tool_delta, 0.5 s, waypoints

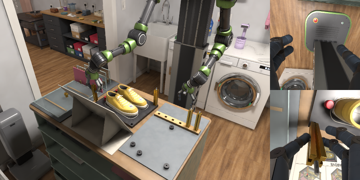R -268 762 1154, 6 100 -2, 94 -7 -32, 21, tips 0 -17 145, 12 28 146, -12 15 145. L 382 921 1240, 1 100 0, -81 0 59, 83, tips 0 51 145, 12 -49 147, -12 -50 146. Base. Camera 1748, 0 55 83, 100 0 0

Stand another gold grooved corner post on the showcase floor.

R499502512503497494485t500508497i500500500m500490496 L500500500500500500501t500500500i500500500m500500500 B500500500
